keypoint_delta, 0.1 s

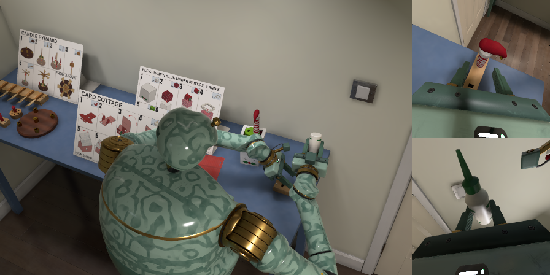R 308 1073 1076, 32 -7 94, -95 0 33, 37. L 248 1290 1105, 66 73 -17, -26 1 -97, 53. Base. Camera 1375, -4 69 72, 100 6 0

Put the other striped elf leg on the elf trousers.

R499500500495499502507499498 L517512495500499500499499500 B500500500
